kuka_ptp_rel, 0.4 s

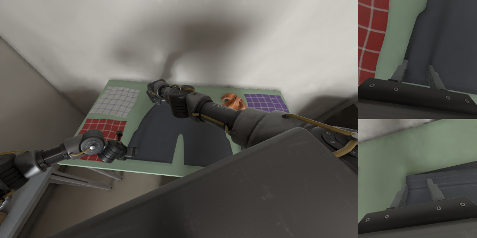R joints 66 -11 -91 9 -39 -30 -53, 750 -146 835, 51 -26 -82, -46 -89 0, 50. L joints 59 30 -96 107 -57 -45 -55, 452 135 818, 30 -16 -94, -46 -89 0, 50. Torso joints 834. Base. Head -22 56. Camera 116 -26 1517, 52 -21 -83, -37 -93 0

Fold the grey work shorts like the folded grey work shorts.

R: PTP_REL {A1 -0.03, A2 -0.01, A3 0.30, A4 -0.06, A5 0.15, A6 -0.16, A7 -0.33}
L: PTP_REL {A1 -0.14, A2 -0.06, A3 -0.03, A4 -0.23, A5 0.29, A6 0.00, A7 -0.27}
L: GRIP(45.9)
